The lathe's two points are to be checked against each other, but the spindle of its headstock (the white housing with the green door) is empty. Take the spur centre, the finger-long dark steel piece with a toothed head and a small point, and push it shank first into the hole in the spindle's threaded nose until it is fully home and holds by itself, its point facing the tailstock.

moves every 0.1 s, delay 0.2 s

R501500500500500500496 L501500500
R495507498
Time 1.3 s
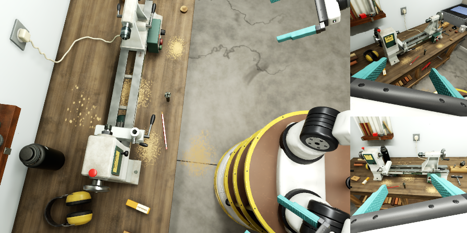C575 R568672369415552495488489599110e672646299 L550672238439558553574520564110e674660191

R486518496499501499493
R476528493499501497500
R470535491499502497496
R467538490499502497500
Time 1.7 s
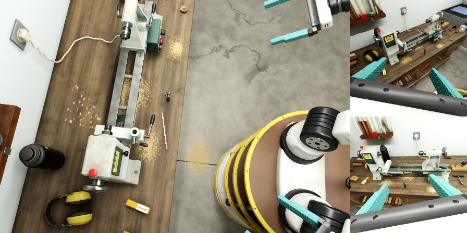C575 R564677368415553496489490599103e672645299 L550672238439558553574520564110e674660191

R466538489499502497496
R466538489499502497500
R466537489499502497497
R465537489499502496500
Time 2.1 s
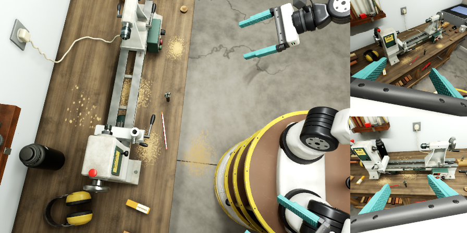C575 R548694363418557497491492599095e665642303 L550672238439558553574520564110e674660191

R465537489499502496496
R466538489499502497500
R466538489499502497496
R467538490499502497500
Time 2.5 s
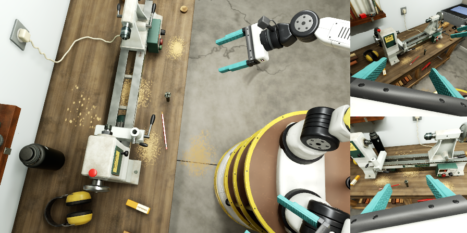C575 R532711359422562498493495600088e654639310 L550672238439558553574520564110e674661191

R467539490499502497497
R468539490499502497500
R469540491499502497496
R471542492499502498500
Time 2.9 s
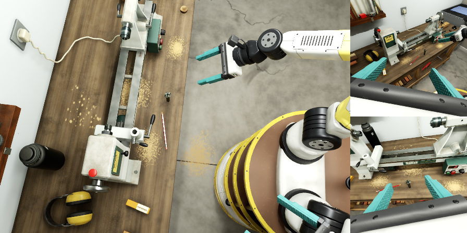C575 R517729354425566499496497600081e637636320 L550672238439558553574520564110e674661191

R472543493499502498500
R475544494499501497500
R477545495499501498500
R481540497499501499500
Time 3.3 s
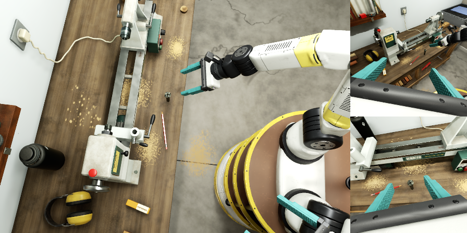C575 R504748350428570499498499600077e612638325 L550672238439558553574520564110e674661191

R488532499
R494519500
R498507500
hold
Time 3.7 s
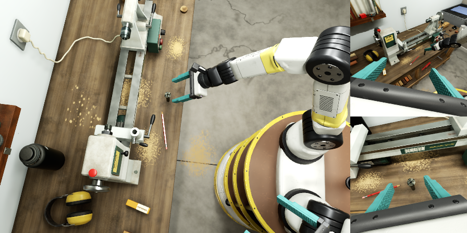C575 R497765349430571499499500600077e591644327 L550672238439558553574520564110e674661191

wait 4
R502499500
hold
hold
R500501500500500500493
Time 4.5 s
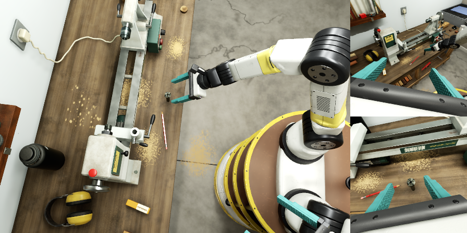C575 R496766349430571499499500600077e588645326 L550672238439558553574520564110e674661191

R496508500e485506496
R491517501500500500485e474511496
R487523501e469516499
R487525502500500500493
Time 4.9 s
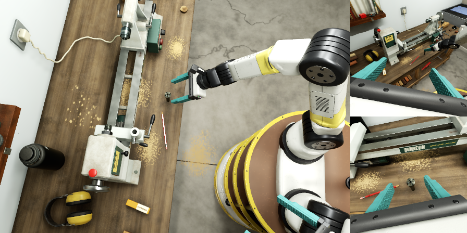C575 R495769349430571499499500600066e582647325 L550672238439558553574520564110e674661191

R489520500
R493514500
R497507500
hold
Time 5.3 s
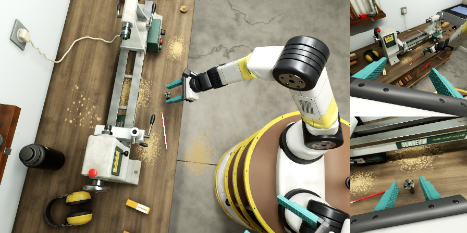C575 R490778350430571499499500600055e573653326 L550672238439558553574520564110e674661191

hold
R501499499500500501460
R501499500500500501460
R501499500500500500460
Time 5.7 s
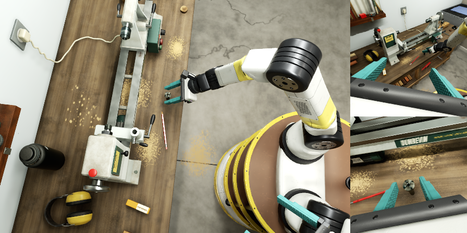C575 R489780350430571499499500600055e571654325 L550672238439558553574520564110e674661191

hold
hold
R501499500500500500466
hold
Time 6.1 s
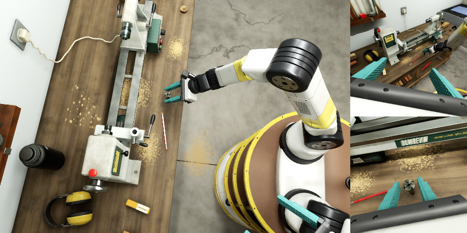C575 R489780350430571499499500600027e571654325 L550672238439558553574520564110e674661191

hold
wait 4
R500490499496501500500
R499480498491501500500
R498473497486501501500
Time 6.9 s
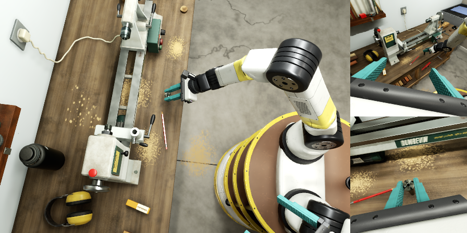C575 R488778349430571498500503600026e572653326 L550672238439558553574520564110e674661191

R496471497483501501500
R493471496482501501500
R491471495482501501500
R490472494482501501500
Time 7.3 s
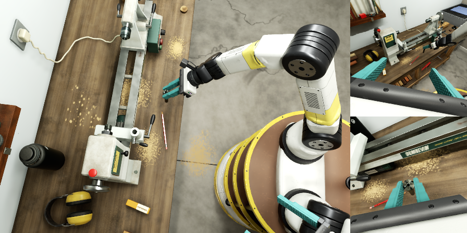C575 R486766348429568482501527596026e581650334 L550672238439558553574520564110e674661191

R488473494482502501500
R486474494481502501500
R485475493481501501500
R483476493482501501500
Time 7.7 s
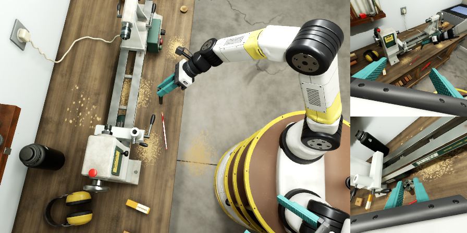C575 R480755345428560466503552585026e582651336 L550672238439558553574520564110e674661191

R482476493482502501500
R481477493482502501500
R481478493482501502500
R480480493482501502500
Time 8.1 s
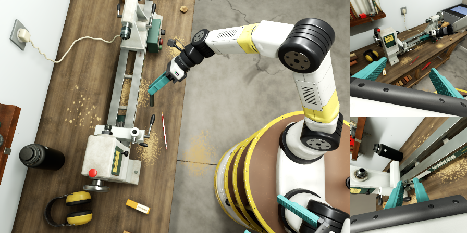C575 R472744342427548452505574567026e578654339 L550672238439558553574520564110e674661191

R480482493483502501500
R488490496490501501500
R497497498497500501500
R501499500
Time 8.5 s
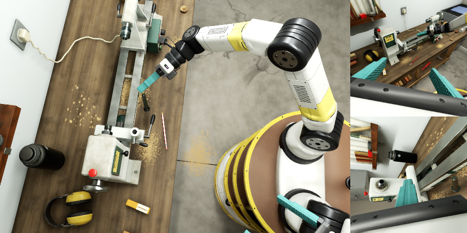C575 R464738340425535444505587549000e574659342 L550672238439558553574520564110e674661191

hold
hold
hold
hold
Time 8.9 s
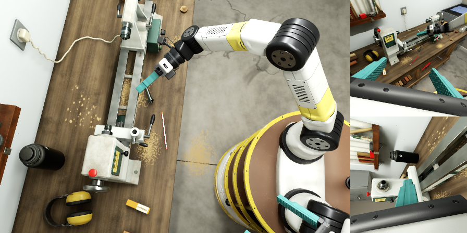C575 R464738340425535444504587548000e574659342 L550672238439558553574520564110e674661191

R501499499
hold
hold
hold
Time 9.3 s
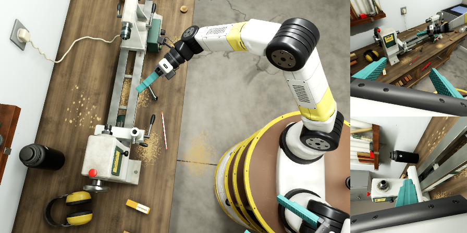C575 R464738340425535444504587548000e574659342 L550672238439558553574520564110e674661191

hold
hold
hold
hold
